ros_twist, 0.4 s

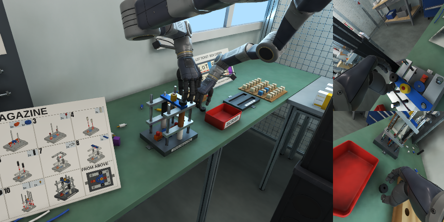R 470 -294 36, 0 0 -100, 10 100 0, 44, tips 15 17 124, 23 76 125, 6 76 125, -10 40 66, -22 39 59. L 369 -10 224, 0 0 -100, 90 -44 0, 38, tips 15 -20 124, 23 -73 125, 6 -74 125, -10 -40 66, -22 -39 60. Base. Camera -118 569 608, 60 -61 -52, -69 -72 5

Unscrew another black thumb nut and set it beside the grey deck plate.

right_twist: {linear: {x: -0.010, y: 0.016, z: 0.198}, angular: {x: 0.01, y: -0.01, z: 0.06}}
right_gripper: {position: 0.043}
right_thumb: {thumb_x: 0.000, thumb_y: 0.000, thumb_z: 0.000}
right_index: {index_x: 0.000, index_y: 0.000, index_z: 0.000}
right_middle: {middle_x: 0.000, middle_y: 0.000, middle_z: 0.000}
right_ring: {ring_x: 0.000, ring_y: 0.000, ring_z: 0.000}
right_little: {little_x: 0.000, little_y: 0.000, little_z: 0.000}
left_twist: {linear: {x: 0.000, y: 0.002, z: -0.057}, angular: {x: 0.00, y: 0.00, z: 0.00}}
left_gripper: {position: 0.032}
left_thumb: {thumb_x: 0.000, thumb_y: -0.015, thumb_z: 0.000}
left_index: {index_x: 0.000, index_y: 0.015, index_z: 0.000}
left_middle: {middle_x: 0.000, middle_y: 0.017, middle_z: 0.000}
left_ring: {ring_x: 0.000, ring_y: 0.000, ring_z: 0.000}
left_little: {little_x: 0.000, little_y: 0.000, little_z: 0.000}
cmd_vel: {linear: {x: 0.000, y: 0.000}, angular: {z: 0.000}}
